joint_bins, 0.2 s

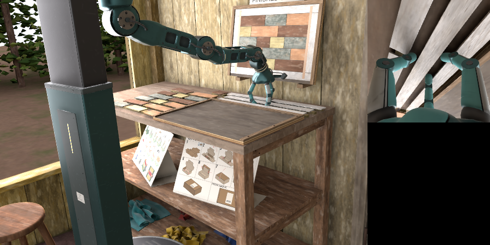R joints 15 62 24 9 -47 166, 706 -159 17, 0 0 -100, -100 9 0, 60, tips 0 -39 153, 33 19 152, -33 19 152. Torso joints 597. Base. Camera -708 -1062 452, 67 68 -29, 69 -72 -8

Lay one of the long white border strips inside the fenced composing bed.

128 127 129 128 127 128 78 128 136 128 121 124 128 135 124 128 128 128 128 128
